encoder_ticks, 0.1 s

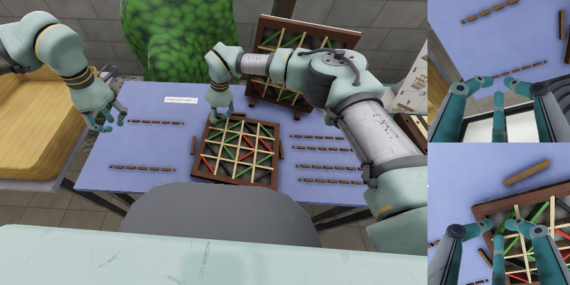R joints 85 3 -104 65 -115 88 0, 565 23 55, 1 2 -100, -81 -59 -2, 24, tips 0 -20 147, 17 11 147, -17 10 146. L joints 98 65 -98 119 -121 106 -58, 414 328 176, 0 0 -100, 21 -98 0, 21, tips 0 18 147, 17 -9 147, -16 -9 147. Torso joints 378. Base. Camera 96 8 599, 54 4 -84, 7 -100 0
3016,2083,869,2786,741,3049,2052,24,0,-20,147,17,11,147,-17,10,146,3164,2784,933,3402,672,3256,1394,21,0,18,147,17,-9,147,-16,-9,147,378,0,0,2048

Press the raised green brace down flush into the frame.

2999,2077,865,2771,735,3035,2050,24,0,-20,146,17,10,147,-18,10,146,3163,2782,933,3399,673,3256,1392,21,0,18,147,16,-9,147,-16,-9,147,378,0,0,2048
